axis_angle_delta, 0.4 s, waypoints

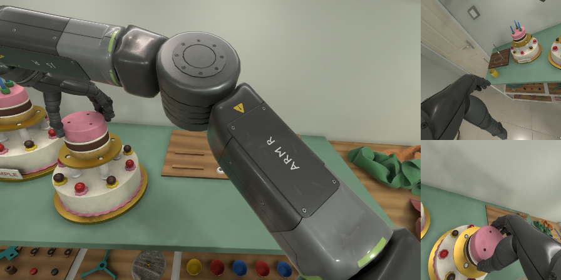R 613 -53 216, 0 0 -100, 41 -91 0, 81, tips 15 0 125, 21 95 126, 4 96 126, -12 91 121, -27 93 108. L 462 373 355, 0 0 -100, -100 0 0, 96, tips 15 12 123, 21 -106 124, 4 -106 125, -13 -107 122, -28 -104 102. Base. Head -35 30. Camera 140 -49 477, 63 -50 -59, -57 -82 8

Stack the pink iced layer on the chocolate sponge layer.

right position: 0.0 0.0 0.0; gripper: 8.6; thumb: 0.0 -0.3 0.1; index: 0.0 0.3 0.1; middle: 0.0 0.3 0.0; ring: 0.0 0.3 0.0; little: 0.0 0.3 -0.1
left position: 0.0 0.0 0.0
base: 0.0 0.0 0.0
